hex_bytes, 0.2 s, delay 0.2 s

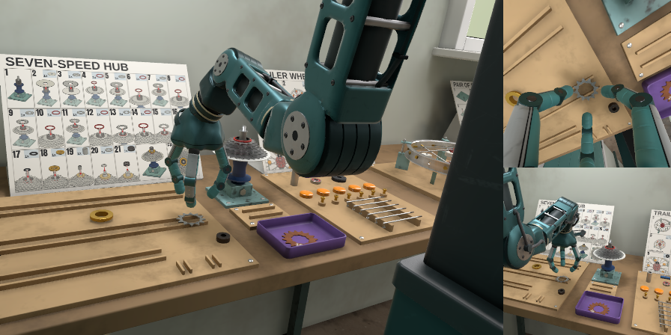R -74 304 729, 0 100 1, 84 0 -54, 51, tips 0 -34 153, 29 17 153, -29 17 153. Base. Camera 367, 4 32 95, 99 -11 0

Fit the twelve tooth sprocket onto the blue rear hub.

7F27FD812800800800A60800800800800800800800800800800800800
